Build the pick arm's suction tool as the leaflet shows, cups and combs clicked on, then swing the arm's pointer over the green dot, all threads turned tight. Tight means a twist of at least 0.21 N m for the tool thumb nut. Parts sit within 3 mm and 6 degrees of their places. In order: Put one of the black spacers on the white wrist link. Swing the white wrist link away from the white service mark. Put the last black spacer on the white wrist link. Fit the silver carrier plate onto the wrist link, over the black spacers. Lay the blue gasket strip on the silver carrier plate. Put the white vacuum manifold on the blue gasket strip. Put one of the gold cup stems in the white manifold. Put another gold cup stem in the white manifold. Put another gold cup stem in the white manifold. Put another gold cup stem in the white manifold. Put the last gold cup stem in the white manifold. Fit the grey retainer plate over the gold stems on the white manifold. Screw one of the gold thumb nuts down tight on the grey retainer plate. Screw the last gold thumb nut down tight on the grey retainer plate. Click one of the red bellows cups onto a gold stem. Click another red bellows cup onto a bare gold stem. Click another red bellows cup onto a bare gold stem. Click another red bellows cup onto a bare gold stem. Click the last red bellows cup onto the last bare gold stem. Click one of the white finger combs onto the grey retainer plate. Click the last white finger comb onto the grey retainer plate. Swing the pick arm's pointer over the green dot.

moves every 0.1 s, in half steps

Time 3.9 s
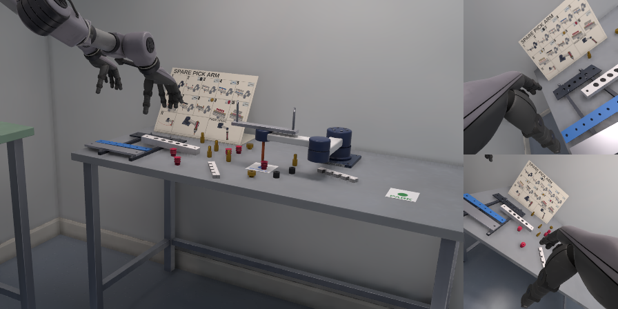C516 R446581654500600500545500589096t515488623i526605624m505606625r484606622l460602603e393508566 L386584751500600500455500411096t515512623i526395624m505394625r484394622l460398603e310492700

hold
R500504500 L500504500
R500518500e500518500 L500518500e500518500
R500534500e500534500 L500534500e498536499
R500546500e499546502 L500548500e496550495
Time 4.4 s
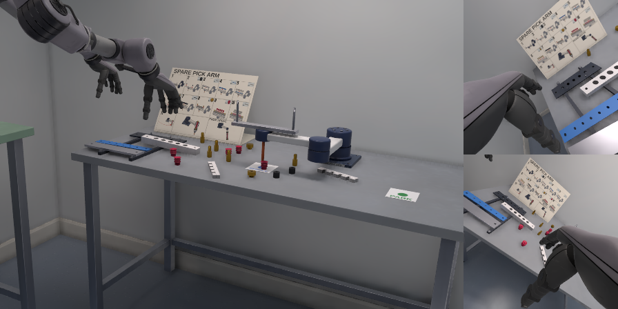C516 R445586654500600500545500589096t515488623i526605624m505606625r484606622l460602603e393512567 L386589751500600500455500411096t515512623i526395624m505394625r484394622l460398603e310497700

R500552500e495550504 L502554501e496554495
R500552500e495550504 L502552501e497550498
R500548500e496546502 L502550501e498546499
R500546500e499546502 L503548502e498546499
R500536500e502540497 L503540502e502540501
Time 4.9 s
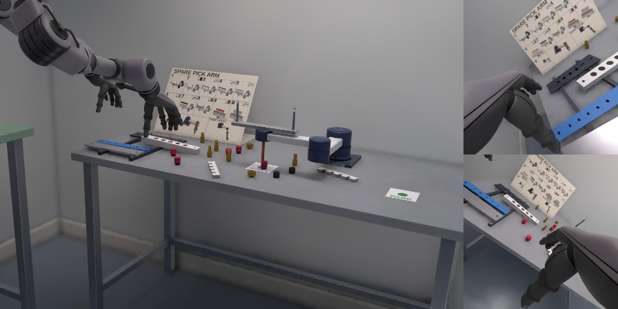C516 R446599654500600500545500589096t515488623i526605624m505606625r484606622l460602603e392526567 L386602751501600500455501411096t515512623i526395624m505394625r484394622l460398603e309510699

R500522500e507526492 L503524502e506522506
hold
hold
hold
hold
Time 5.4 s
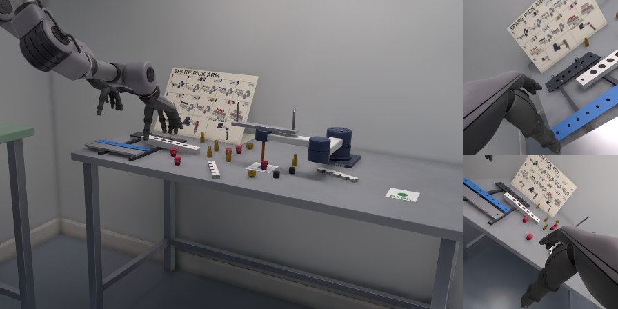C516 R446601654500600500545500589096t515488623i526605624m505606625r484606622l460602603e393529566 L386604751500600500455500411096t515512623i526395624m505394625r484394622l460398603e310513700

hold
R500500500
Rr501494501l500499500
Rr503467498l504482506
Rr505439474l510452499
Rr504446453l512439473
Rr502472451l508459454
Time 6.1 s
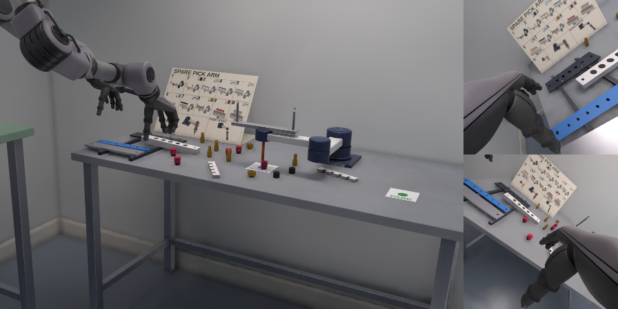C516 R446601654500600500545500589096t515488623i526605624m505606625r489546597l471552601e393529566 L386605751500600500455500411096t515512623i526395624m505394625r484394622l460398603e310513700

Rr500494471l502485460
Rr500499489
Rr500499496l500500494
R500498500t500503501i500497501m500497500r500500498
R502496501500502500500t500506501i499494501m500493500
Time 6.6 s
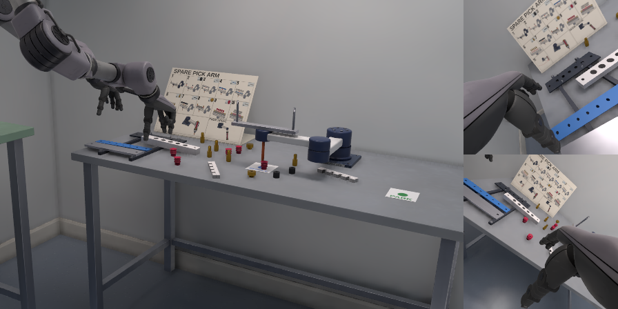C516 R446601654500600500545500589096t515488623i526605624m505606625r489540567l473537560e393529566 L386605751500600500455500411096t515512623i526395624m505394625r484394622l460398603e310513700

R505496499500506500500t500509501i499491501m500491500
R513496498500512500500t500510501i499490500m500490500
R519500495500520500500t500510500i499490500m500489500
R526508495500528500500t500511500i499490500m500489500
R531516495500532500500t500511500i499490500m500489500
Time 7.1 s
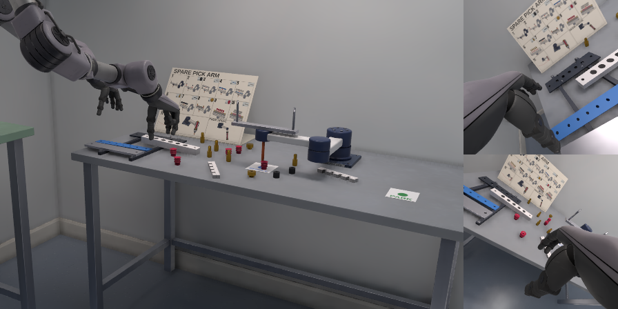C516 R450601653500600500558500582071t515504625i524589626m505589625r489540566l473537560e393530568 L386605751500600500455500411096t515512623i526395624m505394625r484394622l460398603e310513700

R534520494500534500500t500511500i499490500m500489500
R534520494501534498500t500511500i499490500m500489500
R532522493499534497500t500510500i499490500m500490500
R532524493498534499500t500503500i500495500m500495500
R534526494500532500500t500503500i500497500m500497500
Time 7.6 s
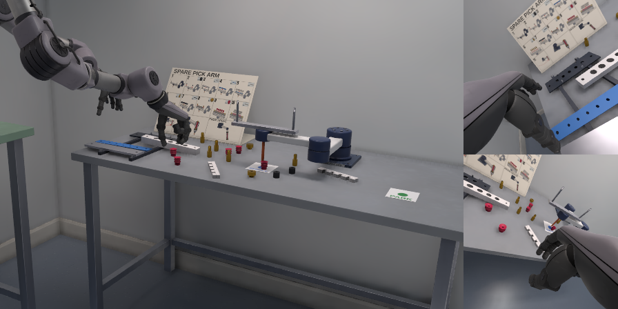C516 R459607651500600500580500559041t515518625i523574626m505574625r489540566l473537560e389536576 L386605751500600500455500411096t515512623i526395624m505394625r484394622l460398603e310513700

R536528493500534500500t500501500i500497500
R534528494498534499500t500510498i499493498m500494498r500500498l500500498
R532528493498534499500t500502500i500500499m500499500r500500499l500500499
R532530493499534497500i500502500r500500501
R534534494499534497500r500500501l500500501 L500500500
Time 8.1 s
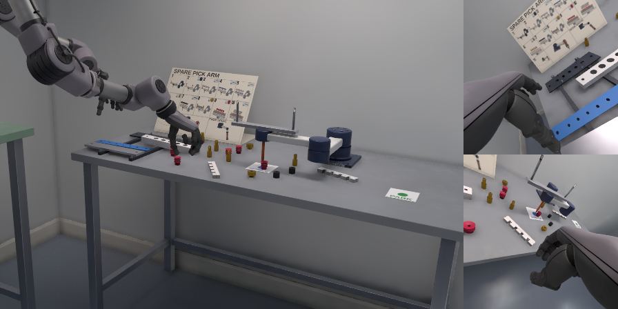C516 R468615649500600500595500531034t515522624i523571625m505571625r489540565l473537559e389541588 L386605751500600500455500411096t515512623i526395624m505394625r484394622l460398603e310513700

R534538494500534500500
R528536496500530500500
R523532497499522497500
R514528496498516499500
R505516499
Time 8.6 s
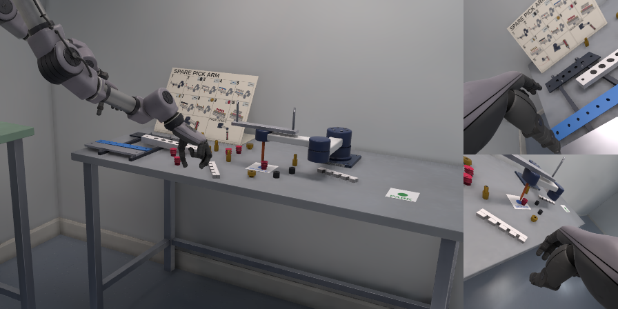C516 R475623648500600500600500508036t515521625i523572625m505572625r489540566l473537559e390543602 L386605751500600500455500411096t515512623i526395624m505394625r484394622l460398603e310513700

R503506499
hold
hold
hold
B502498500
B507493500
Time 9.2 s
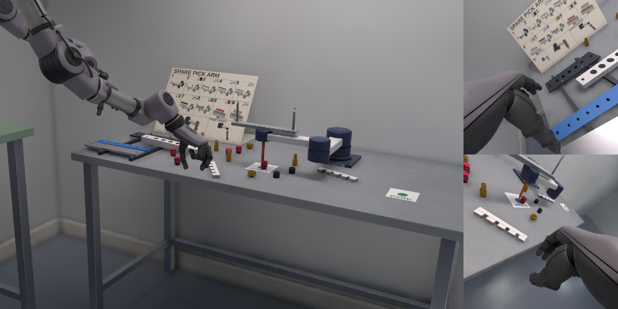C516 R475625648500600500600500506036t515521625i523572625m505572625r489540566l473537559e391543603 L386605751500600500455500411096t515512623i526395624m505394625r484394622l460398603e310513700

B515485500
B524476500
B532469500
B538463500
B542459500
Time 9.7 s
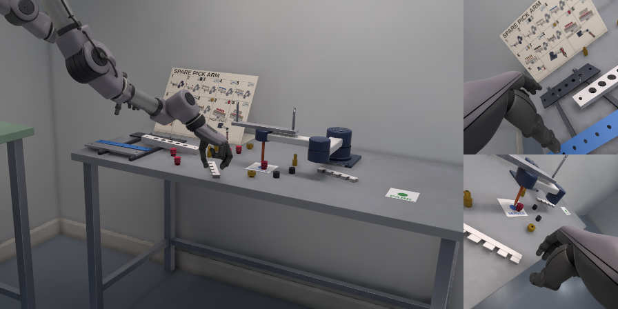C516 R494625655500600500600500506036t515521625i523572625m505572625r489540566l473537559e409543610 L405605757500600500455500411096t515512623i526395624m505394625r484394622l460398603e329513707

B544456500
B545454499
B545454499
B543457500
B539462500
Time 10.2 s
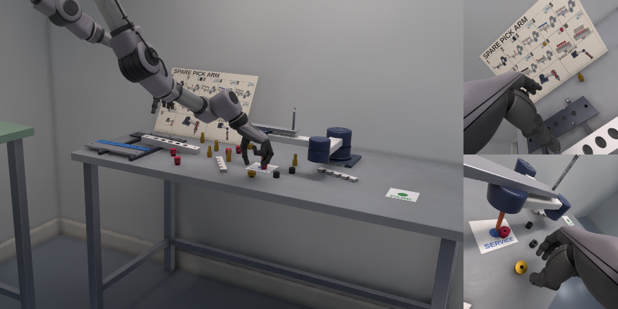C516 R527625665500600500600500506036t515521625i523572625m505572625r489540566l473537559e442543620 L438604768500600500455500411096t515512623i526395624m505394625r484394622l460398603e361513717

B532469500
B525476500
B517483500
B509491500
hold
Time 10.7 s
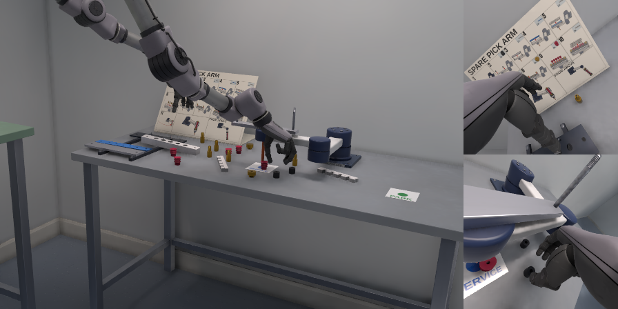C516 R544624671500600500600500506036t515521625i523572625m505572625r489540566l473537559e458543626 L454604774500600500455500411096t515512623i526395624m505394625r484394622l460398603e378513723

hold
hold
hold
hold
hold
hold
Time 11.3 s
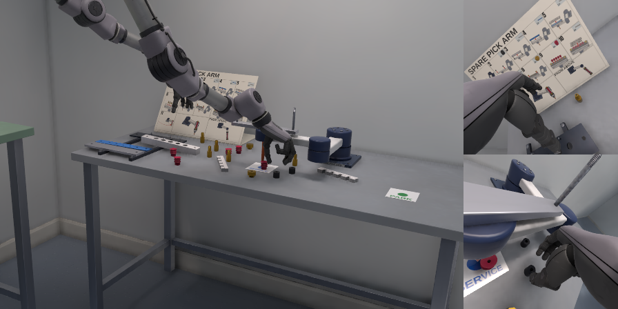C516 R543625671500600500600500506036t515521625i523572625m505572625r489540566l473537559e458543626 L453605773500600500455500411096t515512623i526395624m505394625r484394622l460398603e377513723

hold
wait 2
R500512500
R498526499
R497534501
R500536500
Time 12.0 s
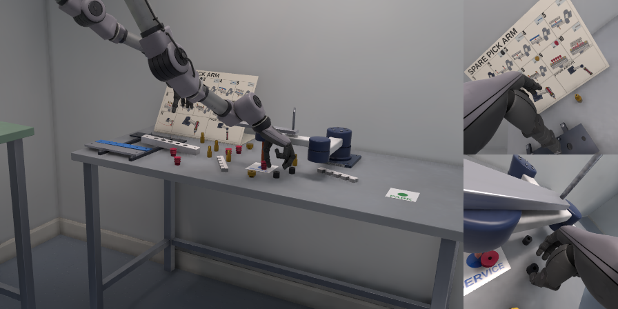C516 R543629670500600500600500506036t515521625i523572625m505572625r489540566l473537559e458543630 L453605773500600500455500411096t515512623i526395624m505394625r484394622l460398603e377513723

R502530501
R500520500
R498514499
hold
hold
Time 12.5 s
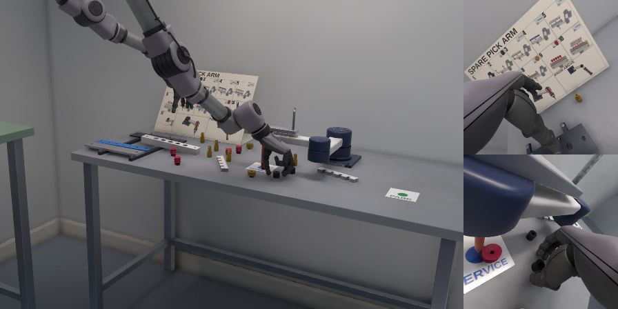C516 R543635671500600500600500506036t515521625i523572625m505572625r489540566l473537560e459542636 L453605773500600500455500411096t515512623i526395624m505394625r484394622l460398603e377513723

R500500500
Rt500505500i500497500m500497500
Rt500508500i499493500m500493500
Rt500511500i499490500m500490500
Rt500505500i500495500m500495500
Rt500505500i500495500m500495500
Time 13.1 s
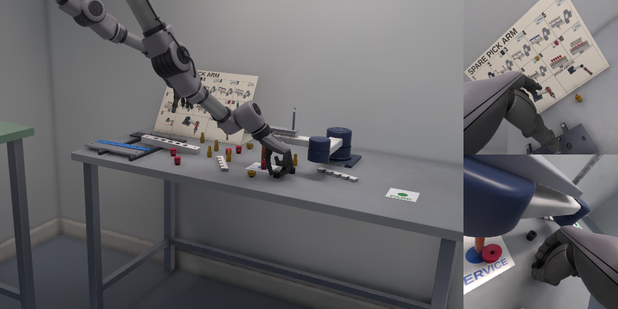C516 R543635671500600500600500506018t515530625i522564625m505564626r489540566l473537559e459542636 L453605773500600500455500411096t515512623i526395624m505394625r484394622l460398603e377513723

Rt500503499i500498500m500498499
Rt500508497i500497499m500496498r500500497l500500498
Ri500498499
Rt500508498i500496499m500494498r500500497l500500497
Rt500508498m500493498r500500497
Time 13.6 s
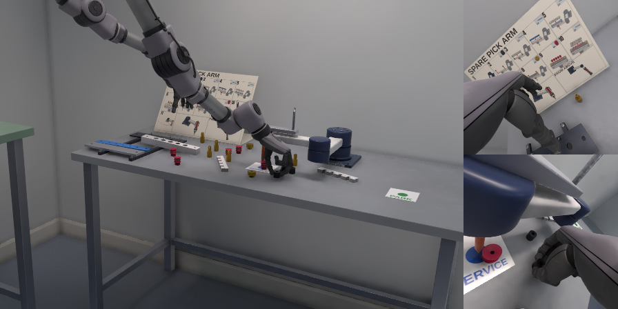C516 R543635671500600500600500506015t515533624i522561625m505563625r489540563l473537557e459542636 L453605773500600500455500411096t515512623i526395624m505394625r484394622l460398603e377513723

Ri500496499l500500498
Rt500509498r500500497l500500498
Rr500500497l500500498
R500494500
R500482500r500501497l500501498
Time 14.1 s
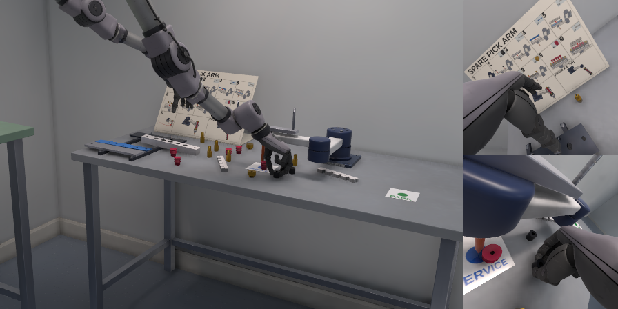C516 R543635671500600500600500506014t515532624i522560625m505562625r489540559l473537554e459542635 L453605773500600500455500411096t515512623i526395624m505394625r484394622l460398603e377513723

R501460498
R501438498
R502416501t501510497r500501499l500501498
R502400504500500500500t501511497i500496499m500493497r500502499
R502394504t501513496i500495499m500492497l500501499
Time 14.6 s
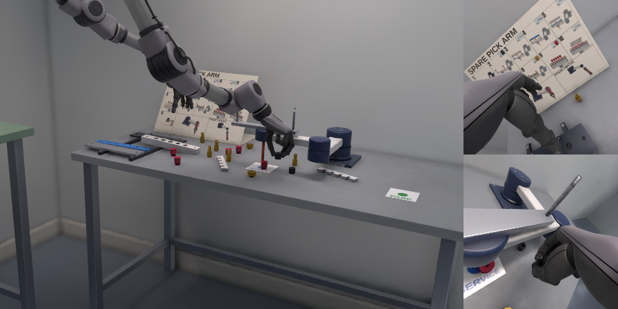C516 R543615671500600500600500506014t515533624i522560625m505562625r488542556l473539551e458542619 L453605773500600500455500411096t515512623i526395624m505394625r484394622l460398603e377513723

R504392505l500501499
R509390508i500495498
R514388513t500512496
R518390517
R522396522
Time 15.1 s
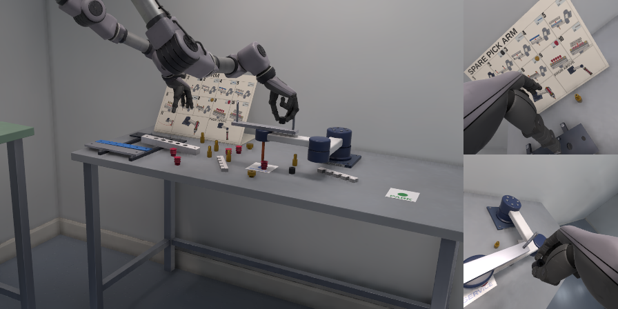C516 R545589673501600500600499506014t515533624i522560625m505562625r488543556l472540551e468533608 L454605773500600500455500411096t515512623i526395624m505394625r484394622l460398603e377513723

R531410530
R541432540500500500500
R540466539t501511497i500497499
R530500532t500508498m500493498
R520518521
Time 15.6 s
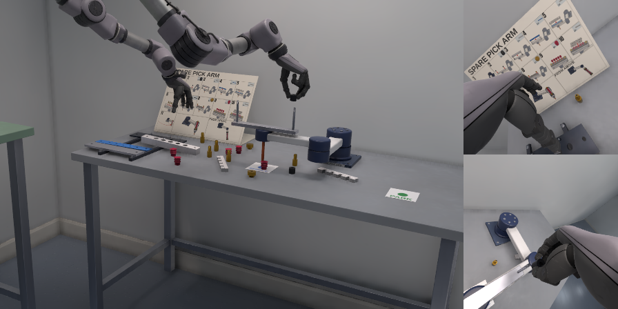C516 R554572683500600500600500506014t515533624i522560625m505562626r488543556l472540551e474531619 L454604774500600500455500411096t515512623i526395624m505394625r484394622l460398603e377513723

R508514509t500509497m500493497
R502506501i500498499m500494497
hold
R500502500
hold
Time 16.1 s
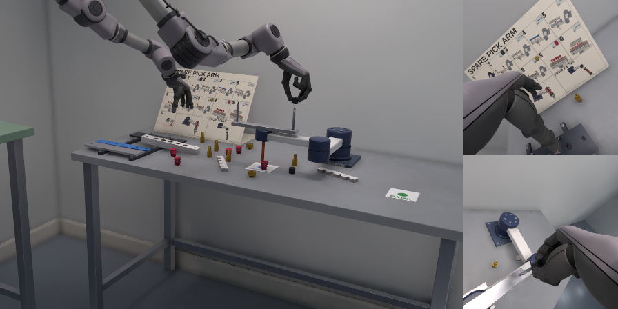C516 R555574684500600500600500506014t515533624i522561624m505562625r488543556l472540551e474532622 L453605773500600500455500411096t515512623i526395624m505394625r484394622l460398603e377513723

hold
hold
R501508503
R499514506
R499516506
R499512502
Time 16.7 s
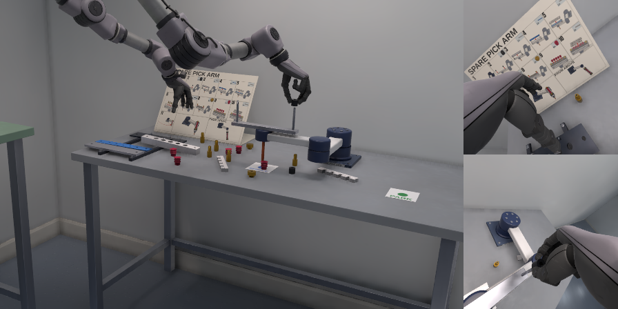C516 R555577685500600500600500506014t515533624i522561624m505562625r488543556l472540551e473533624 L453605774500600500455500411096t515512623i526395624m505394625r484394622l460398603e377513723

R501510498
R501510498
R500510500
R499508502
R500506500
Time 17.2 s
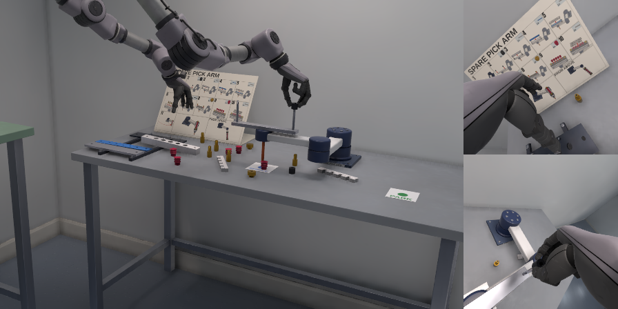C516 R555579684500600500600500506014t515533624i522561624m505562625r488543556l472540551e472533625 L453605773500600500455500411096t515512623i526395624m505394625r484394622l460398603e377513723

hold
hold
hold
R499504502
R499510502
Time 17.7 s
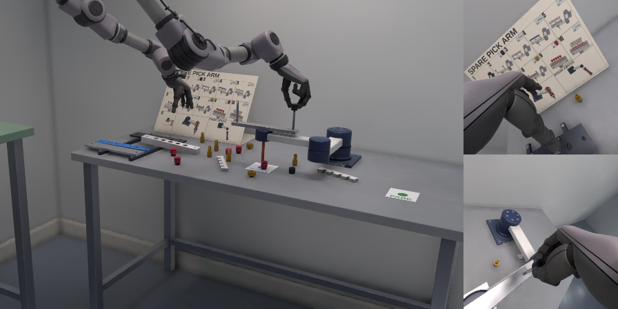C516 R555580684500600500600500506014t515533624i522561624m505562625r488543556l472540551e472533625 L454605773500600500455500411096t515512623i526395624m505394625r484394622l460398603e377513723

R500514500t500508498i500497500m500492497
R500514500
R500516500
R500520500
R499512502
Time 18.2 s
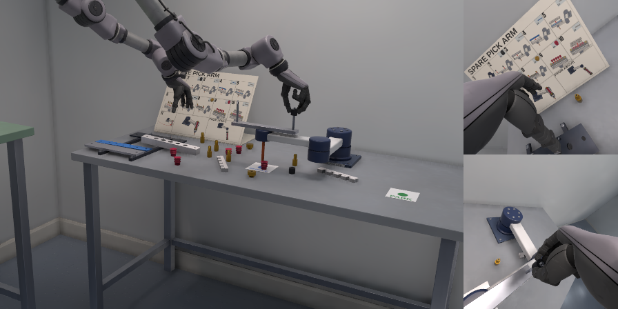C516 R555585684500600500600500506014t515532624i522560625m505562625r488543556l472540551e471534626 L453605773500600500455500411096t515512623i526395624m505394625r484394622l460398603e377513723

hold
hold
R500522500
R500544500
R499552502
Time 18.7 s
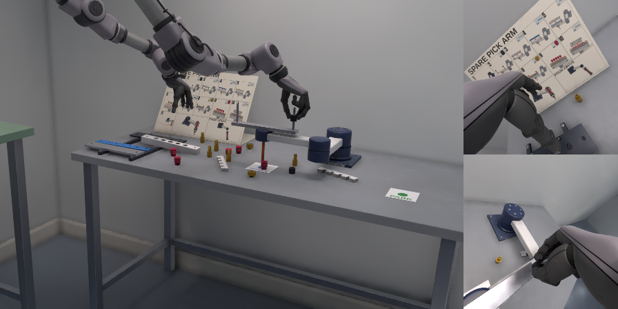C516 R555589684500600500600500506014t515532624i522560625m505562625r488543556l472540551e469536628 L453605773500600500455500411096t515512623i526395624m505394625r484394622l460398603e377513723

R499550502
R499534502t501511497
R500516500t501513496i500497498m500492496
Rt501511497i500497499
Rt500509498i500498500m500493497
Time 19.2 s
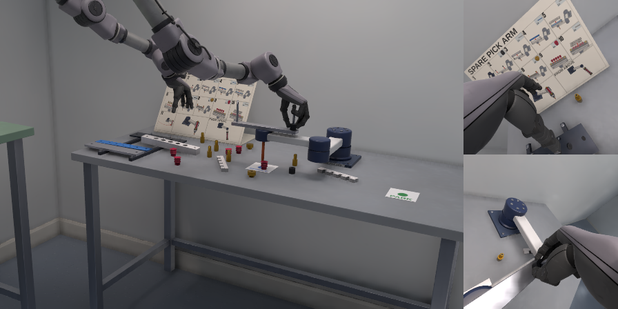C516 R555597684500600500600500506014t515532624i522560624m505562625r488543556l472540551e468537631 L453605773500600500455500411096t515512623i526395624m505394625r484394622l460398603e377513723

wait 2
Rt500507498i500499499m500495498
Rt500502499m500498499
Rt500499500i500501500m500501500
hold
Rt500499500i500501500m500501500
Rt500499500i500501500
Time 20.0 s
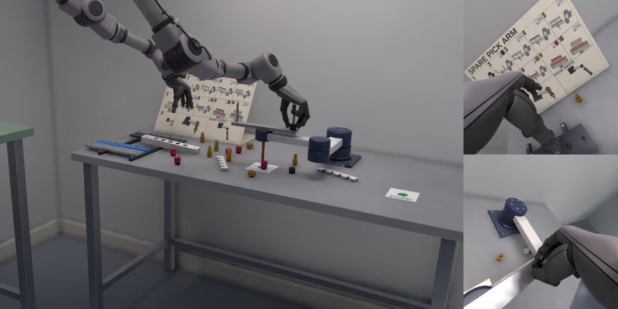C516 R555597685500600500600500506017t515531624i522561625m505564625r488543556l472540551e468537631 L453605773500600500455500411096t515512623i526395624m505394625r484394622l460398603e377513723

Rt500497500i500503500m500503500
Rt500494500i501508500m500506500r500499503l500499503
Rt500493500i501509500m500507500r500498506l501498505
Rm500504500r500497507l501498505
Rr500498506l500499505
Rr500499504l500500504
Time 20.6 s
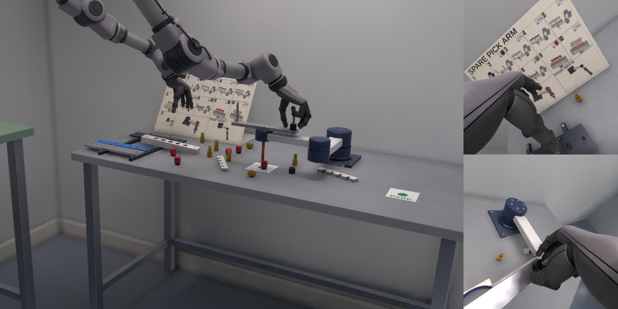C516 R555597685500600500600500506033t515523624i523571625m505571625r489540562l473538556e468537631 L453605773500600500455500411096t515512623i526395624m505394625r484394622l460398603e377513723

R500498500r500500503
R500488500
R500472500l500500501
R502448501
R500430500
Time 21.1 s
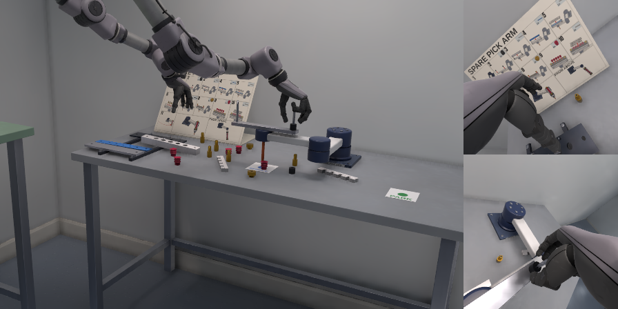C516 R555591685501600500600499506033t515523624i523571625m505571625r489540566l473538559e469536629 L453605773500600500455500411096t515512623i526395624m505394625r484394622l460398603e377513723

R496424502500496500500
R490430506500490500500t500498500i500502500m500502500
R478450510500480500500t500495500i500505500m500506500
R466468515499472502500t500494500i501506500m500506500
R459486518499468502500
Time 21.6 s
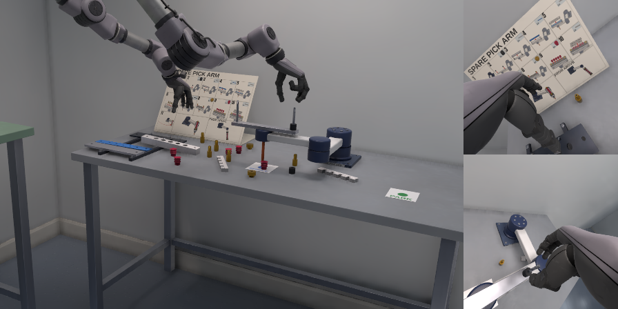C516 R551575687501600500598499519042t515519624i523575625m505575625r489540566l473538560e472533619 L454605773500600500455500411096t515512623i526395624m505394625r484394622l460398603e377513723

R459496522502464501500m500502500
R457504521502464501500
R458508520499464502500
R457512521499462502500
R457516521502462501500
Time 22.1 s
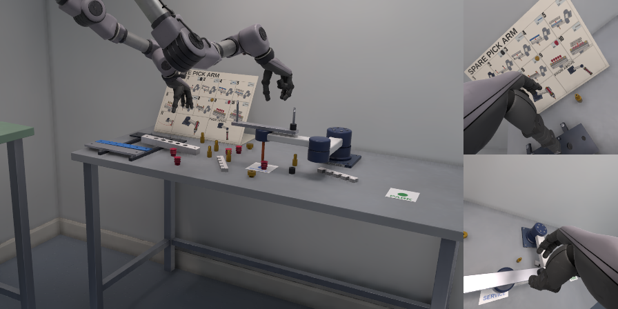C516 R539576693501600499586500551046t515517624i523577625m505577625r489540566l473538560e470533613 L453604773500600500455500411096t515512623i526395624m505394625r484394622l460398603e377513723

R456518520502464501500
R456520520500464500500
R457524521500464500500
R457526521502464501500
R457530521502464501500
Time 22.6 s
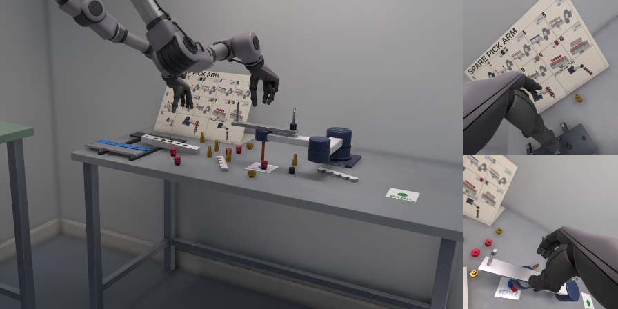C516 R527582698501600500563499577046t515517624i523577625m505577625r489540566l473538560e466536611 L453605773500600500455500411096t515512623i526395624m505394625r484394622l460398603e377513723

R460534521499464502500
R468534516499472502500
R480528511502482501500
R490520506502490501500
R496510502
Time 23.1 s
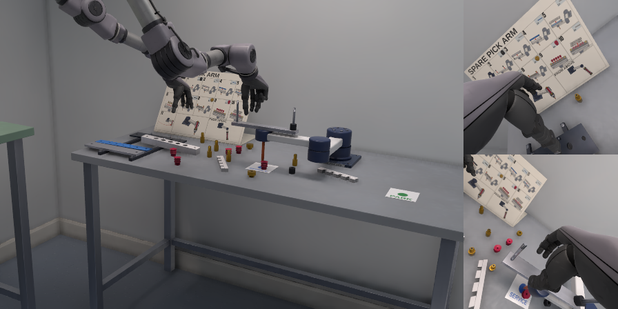C516 R520590702500600500545500589046t515517624i523577625m505577625r489540566l473538560e462539614 L453605773500600500455500411096t515512623i526395624m505394625r484394622l460398603e377513723

hold
hold
hold
hold
R501514498498502499500
R502530497
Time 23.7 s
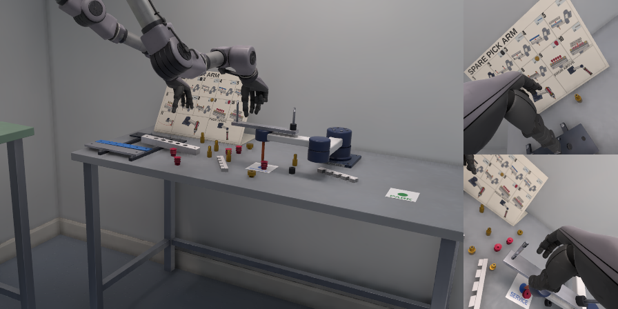C516 R520591702500600500544500590046t515517624i523577625m505577625r489540566l473538560e461539614 L454605773500600500455500411096t515512623i526395624m505394625r484394622l460398603e377513723

R499540497500502500500
R501540498500502500500
R500534500
R500524500
R500514500
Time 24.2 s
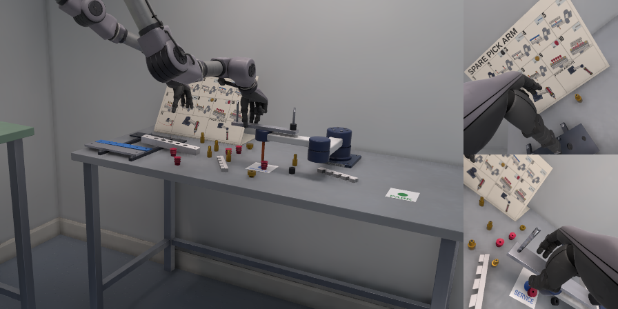C516 R520601701500600500545500589046t515517624i523577625m505577625r489540566l473538560e458541618 L453605773500600500455500411096t515512623i526395624m505394625r484394622l460398603e377513723

R500506500
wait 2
Rt500502500i500499500m500498500
Rt500506500i500496500m500495500
Rt500509500i499492500m500492500
Rt500511500i499490500m500490500
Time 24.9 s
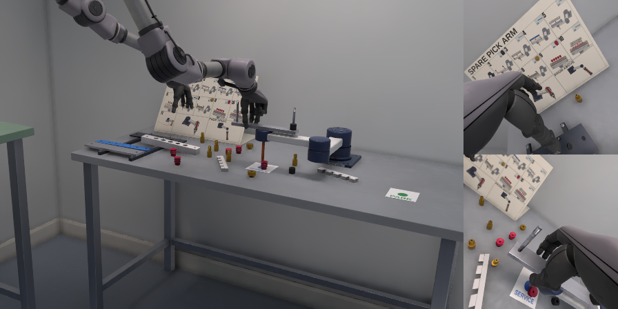C516 R520601701500600500545500589037t515522624i523573625m505573625r489540566l473538560e458542618 L453605773500600500455500411096t515512623i526395624m505394625r484394622l460398603e377513723

Rt500511500i499489500m500489500
Rt500501499i500501500m500499499
Rt501510497i500498499m500496498r500500498l500500498
Rt502520493i500493497m500492495r500500497
Rt502523492i499489497m500489495l500500497
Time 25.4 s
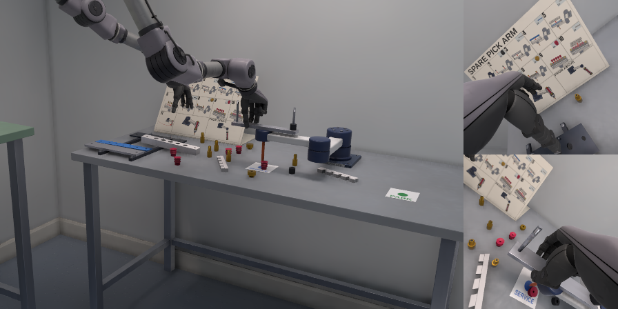C516 R520602701500600500545500589028t515527624i522569625m505569625r489540564l473538558e458542618 L453605773500600500455500411096t515512623i526395624m505394625r484394622l460398603e377513723

Rr500500497
Rt503523493i499488497m500486496r500500497l500500498
Rl500500498
Rr500500497l500500498
hold
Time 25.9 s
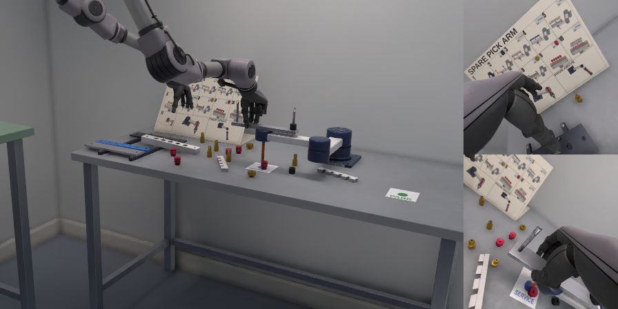C516 R520602701500600500545500589027t515527624i522568625m505568625r489540560l473538555e458542618 L453605773500600500455500411096t515512623i526395624m505394625r484394622l460398603e377513723

R504500505500502500500t503524492m500487495r500501497l500501498
R511500509500506500500
R522500510500508500500
R531498511500510500500m500488496r500501499l500501498
R538498502
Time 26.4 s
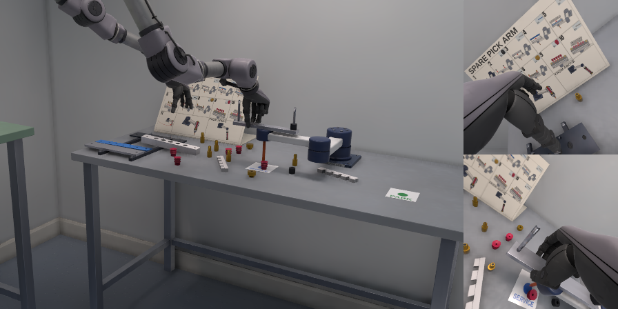C516 R522602704499600500550500587027t516526624i522567625m505567625r488541557l473539552e459542622 L453605774500600500455500411096t515512623i526395624m505394625r484394622l460398603e377513723

R541498489
R542498471498496496500t499525492m500489496r500501499l500501499
R540498456499490497500
R534500446499484497500
R528500444499480497500
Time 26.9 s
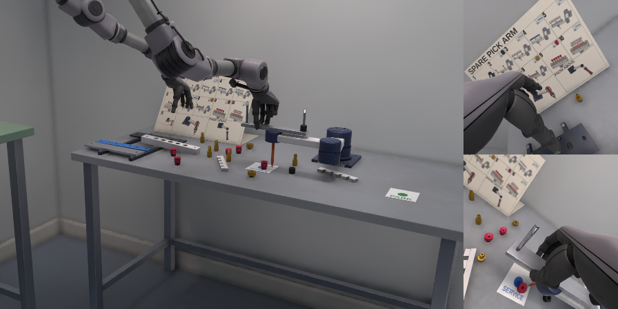C516 R530602697500600500544500590027t517526624i522567625m505568625r488543556l472540551e465537617 L453605773500600500455500411096t515512623i526395624m505394625r484394622l460398603e378513723

R523500444500478500500t498525492
R521500445500478500500
R519500444498478499500
R519500444500478500500
R521500445500478500500
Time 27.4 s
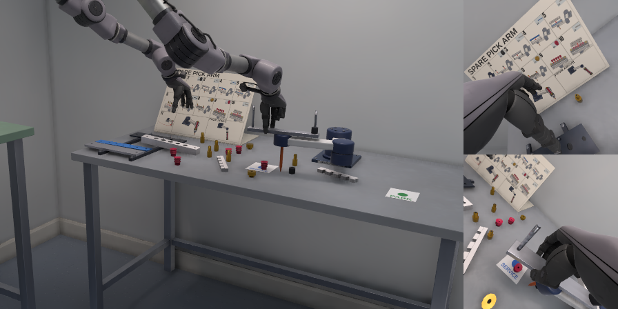C516 R534602684500600500527500596027t517527624i522569625m505569625r488543556l472540551e473528607 L453604774500600500455500411096t515512623i526395624m505394625r484394622l460398603e377513723

R522500443500476500500
R522500446499478502500t497523492m500487495
R524500447497478501500
R527500449498478499500
R529500450500478500500
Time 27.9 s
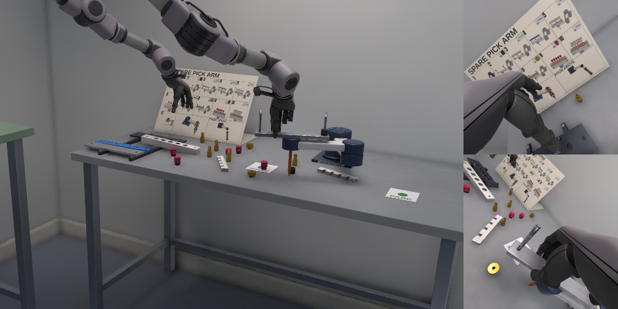C516 R541602669500600500505500600027t516527624i522569625m505569625r488543556l472540551e480520604 L453605774500600500455500411096t515512623i526395624m505394625r484394622l460398603e377513723

R531500451500478500500
R534500453500478500500
R531500463500482500500
R525500473498486499500
R515500483498490499500
